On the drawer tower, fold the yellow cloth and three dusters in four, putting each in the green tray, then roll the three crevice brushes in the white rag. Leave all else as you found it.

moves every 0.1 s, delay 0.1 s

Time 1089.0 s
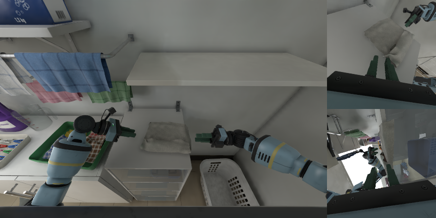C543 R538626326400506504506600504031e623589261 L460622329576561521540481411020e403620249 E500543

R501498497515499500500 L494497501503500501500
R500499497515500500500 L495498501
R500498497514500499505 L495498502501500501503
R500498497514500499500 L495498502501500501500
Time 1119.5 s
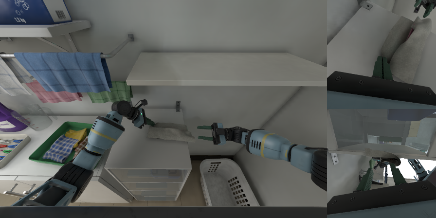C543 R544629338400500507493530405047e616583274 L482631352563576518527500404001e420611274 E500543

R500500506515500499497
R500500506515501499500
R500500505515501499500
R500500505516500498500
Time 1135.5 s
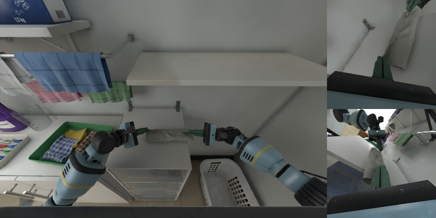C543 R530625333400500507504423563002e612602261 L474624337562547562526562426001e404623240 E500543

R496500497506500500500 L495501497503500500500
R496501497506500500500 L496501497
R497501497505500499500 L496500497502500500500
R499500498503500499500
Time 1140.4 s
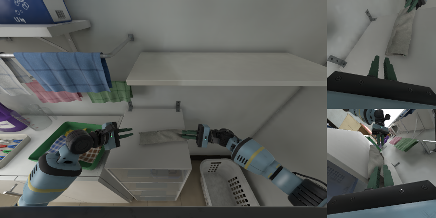C543 R521625331400500508504414551012e609605261 L456620331562554557526555420014e389617235 E500543

R502499500
R504501499
R505501499
R507501499
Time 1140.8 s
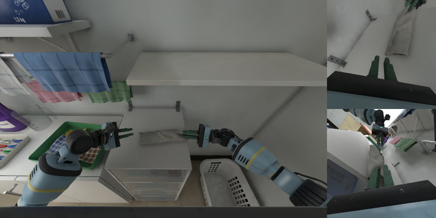C543 R522625331400500508504414551012e609605260 L456620331562554557526555420014e389617235 E500543

R508501499
R509501499
R509501499
R510501499
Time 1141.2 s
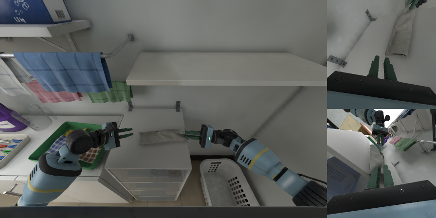C543 R525625331400500508504414551012e611604259 L456620331562554557526555420014e389617235 E500543

R510501498
R511500498
R512499499
R514498499
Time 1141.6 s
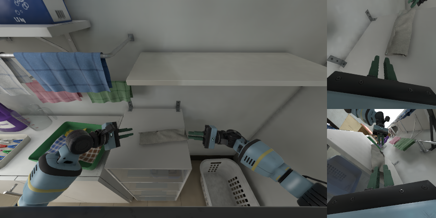C543 R530625330400500508504414551012e613604258 L456620331562554557526555420014e389617235 E500543

R514498499
R511498499
R507498500
R504498500
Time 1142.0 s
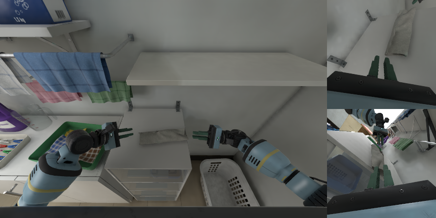C543 R535625330400500508504414551012e615602256 L456620331562554557526555420014e389617235 E500543

hold
hold
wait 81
R502499500498500500505 L498498498500500500504
R505498499496501500515 L496494497499500500513
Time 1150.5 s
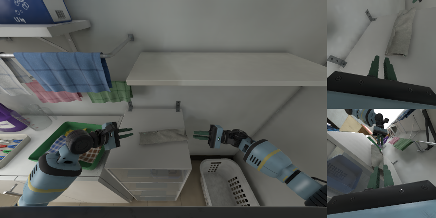C543 R536624330400500508504414551012e616602256 L456620331562554557526555420014e389617235 E500543

R508496498494501499500 L494490495498500500500
R509496497493501499510 L493487494498500499523
R510494496492502499500 L492486493497500499500
R511494495491502499512 L492486492497500500532
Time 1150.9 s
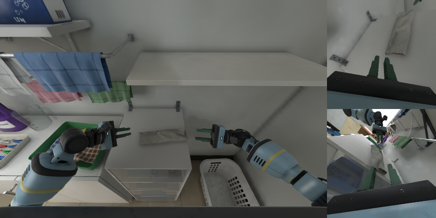C543 R539623329400502509504418558037e618600255 L454616329562555556527553419017e387615235 E500543

R511493495491502499500 L492485491497500500500
R510493494491502498511 L492487490497500499514
R509492493491503498500e515483492 L492487490497501500500e487489498
R508492492490504498512 L492487489498501500512
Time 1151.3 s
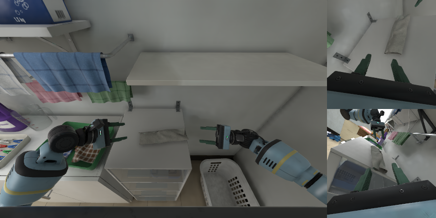C543 R543620327401505512504427568060e624595251 L450610325562557554527549417060e383612234 E500543

R509491492490504499500 L492487489498500500500
R509492491490504499512 L493489488497500500512
R508490491490504498500 L493488488498500500500
R507490490490504498511 L493488486498500500512
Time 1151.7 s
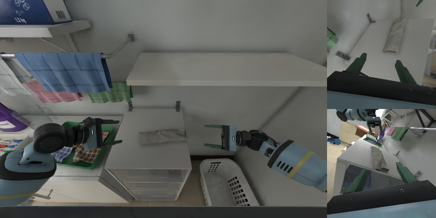C543 R547616324402510517507437578084e630588247 L447605320562559551527546415083e378608233 E500543

R507490489490504498500 L493488486498500500500
R507490488490504498510 L493489486498500500509
R506490488491504499500 L493491486498500500500
R505491489492503499506 L494492487498500500506
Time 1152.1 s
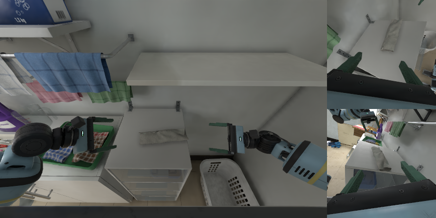C543 R550612319404517521510449586105e636579242 L444600314562561550527543414104e374605230 E500543

R503492491493502499500 L496494489
R502494493495502499500 L497495492499501500500
R501497496 L498498496
L500499499
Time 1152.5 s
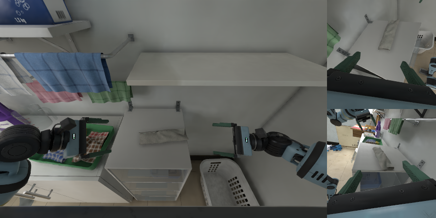C543 R552609315405520523513458590110e639573239 L442598309562561548526542413110e371602227 E500543

hold
L500500500
hold
hold
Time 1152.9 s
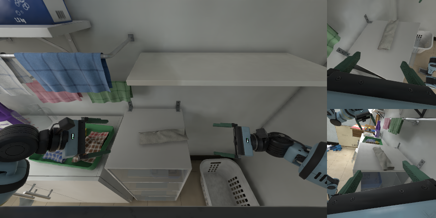C543 R552609315405521523513459590110e640572238 L442597309562562548526541413110e371602227 E500543

hold
hold
hold
hold
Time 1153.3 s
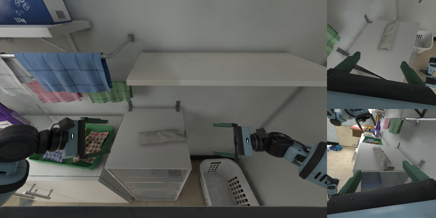C543 R552609315405521523513459590110e640572238 L442597309562562548526541413110e371602227 E500543

hold
hold
hold
hold
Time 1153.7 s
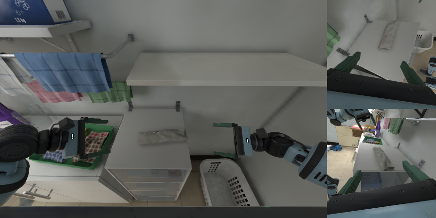C543 R552609315405521523513459590110e640572239 L442597309562562548526541413110e371602227 E500543

done
